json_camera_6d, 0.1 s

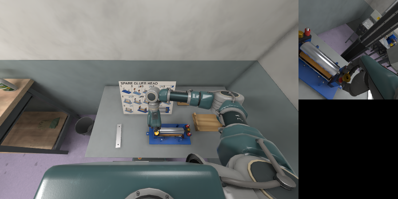R 45 159 638, 0 50 87, 10 86 -50, 20, tips 16 28 124, 23 63 125, 6 63 125, -10 40 66, -21 39 59. Base. Head 0 60. Camera 795, 0 -50 -86
{"arm": {"position": [0.045, 0.159, 0.638], "rotation": [0.995, -0.081, 0.051, 0.096, 0.863, -0.496], "gripper": 0.020, "thumb": [0.016, 0.028, 0.124], "index": [0.023, 0.063, 0.125], "middle": [0.006, 0.063, 0.125], "ring": [-0.010, 0.040, 0.066], "little": [-0.021, 0.039, 0.059]}, "base": [0.000, 0.000, 0.000], "head": [-0.001, 1.040]}

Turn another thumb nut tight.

{"arm": {"position": [0.044, 0.159, 0.637], "rotation": [0.995, 0.084, -0.054, -0.100, 0.862, -0.497], "gripper": 0.002, "thumb": [0.018, 0.055, 0.114], "index": [0.022, 0.049, 0.120], "middle": [0.006, 0.051, 0.119], "ring": [-0.010, 0.040, 0.063], "little": [-0.021, 0.039, 0.057]}, "base": [0.000, 0.000, 0.000], "head": [-0.002, 1.040]}
